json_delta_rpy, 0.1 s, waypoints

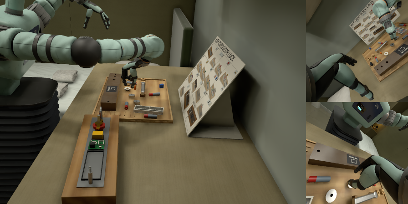R 526 -115 899, -1 -1 -100, -73 68 0, 13, tips 13 21 104, 13 57 105, 5 37 62. L 384 132 1084, 0 0 -100, -100 0 0, 81, tips 13 10 103, 18 -89 104, 3 -90 105. Base. Camera 474 -1218 1327, 13 90 -41, 99 -12 5

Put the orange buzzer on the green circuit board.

{"right": {"position": {"x": 8.8, "y": 31.8, "z": -4.9}, "rotation": {"roll": 0.3, "pitch": -0.5, "yaw": -3.0}, "thumb": {"thumb_x": 0.1, "thumb_y": 0.0, "thumb_z": 0.0}, "index": {"index_x": -0.2, "index_y": -0.9, "index_z": 0.0}, "middle": {"middle_x": 0.0, "middle_y": 0.2, "middle_z": -1.3}}, "left": {"position": {"x": -0.1, "y": -0.2, "z": -0.2}, "rotation": {"roll": -0.2, "pitch": 0.2, "yaw": 0.1}}, "base": {"forward": 0.2, "left": -0.3, "turn_left": 0.0}}
